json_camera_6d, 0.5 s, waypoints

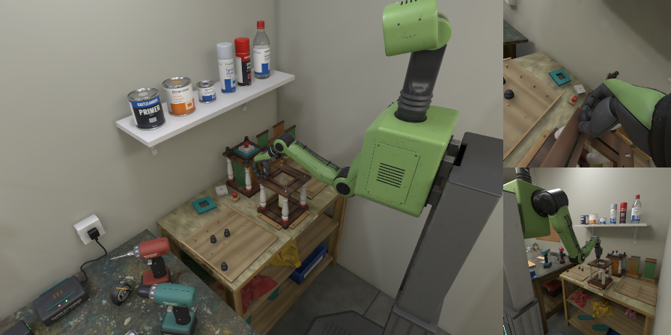R 49 33 1384, 5 81 59, -79 -33 52, 19, tips 15 31 124, 23 65 125, 7 65 126, -10 38 59. Base. Camera 1067, -5 -81 -58
{"arm": {"position": [0.049, 0.033, 1.384], "rotation": [-0.613, 0.490, -0.620, -0.788, -0.328, 0.521], "gripper": 0.019, "thumb": [0.015, 0.031, 0.124], "index": [0.023, 0.065, 0.125], "middle": [0.007, 0.065, 0.126], "ring": [-0.010, 0.038, 0.059]}, "base": [0.000, 0.000, 0.000]}

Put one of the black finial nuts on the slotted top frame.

{"arm": {"position": [0.049, 0.036, 1.387], "rotation": [-0.615, 0.488, -0.619, -0.787, -0.329, 0.522], "gripper": 0.020, "thumb": [0.015, 0.030, 0.124], "index": [0.023, 0.067, 0.125], "middle": [0.007, 0.067, 0.126], "ring": [-0.010, 0.038, 0.059]}, "base": [0.000, 0.000, 0.000]}
